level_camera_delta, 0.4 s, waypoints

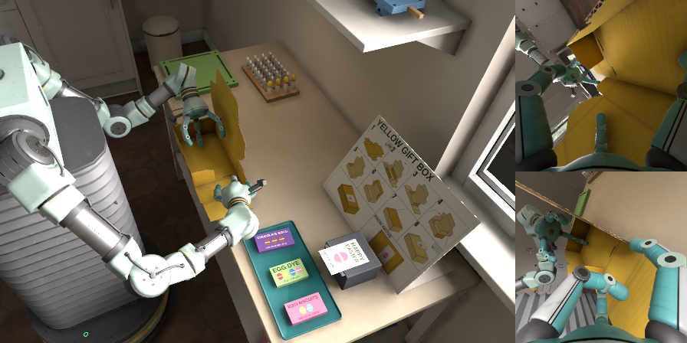R -62 967 838, -15 32 94, 4 95 -32, 74, tips 0 28 101, 47 27 146, -45 28 147. L -161 941 986, 33 54 -78, -21 84 50, 139, tips 0 106 130, 55 -31 146, -55 -32 147. Base. Camera 1036, 1 74 67, 100 -2 0

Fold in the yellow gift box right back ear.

R493501531500500500499t500500502i500500500m500500500 L500510497494501498503t500509495i500500500m500500500 B500500500
